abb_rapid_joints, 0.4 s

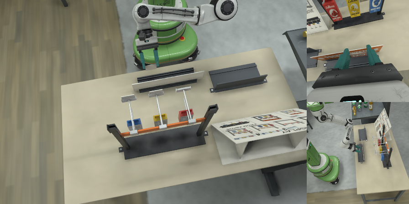R joints -35 51 113 130 4 -103 93, 679 -199 929, 76 0 -65, -1 -100 -1, 51. Torso joints 538. Base. Camera 1240 -252 1842, -38 3 -92, 19 98 -5
MoveAbsJ [-35.1,50.9,112.9,129.9,3.7,-103.2,92.8], vmax, fine, tool0;
g_MoveTo 51.4;
Set_torso [537.9];
Set_base [0.0,0.0,0.0];

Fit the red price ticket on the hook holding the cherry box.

MoveAbsJ [-39.5,59.0,102.2,132.3,-8.5,-101.3,100.4], vmax, fine, tool0;
g_MoveTo 48.7;
